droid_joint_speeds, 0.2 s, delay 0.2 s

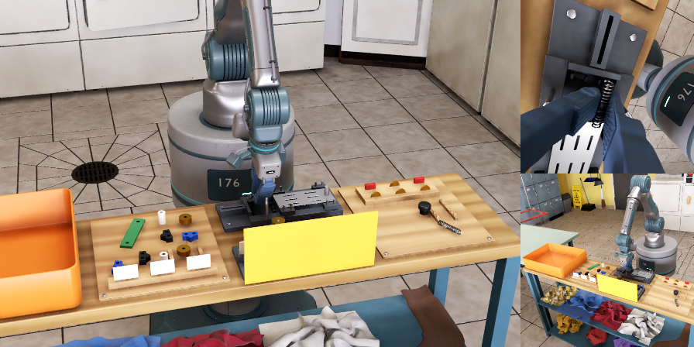R joints -5 27 117 -1 52 -92, 434 33 843, -27 -4 -96, -95 -14 27, 11. Torso joints 93. Base. Camera 1927 -116 1725, -87 9 -48, 10 99 0

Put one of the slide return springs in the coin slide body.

[0.00, 0.04, 0.01, 0.00, -0.05, 0.01, 0.90, 0.000, 0.000, 0.000, 0.00]
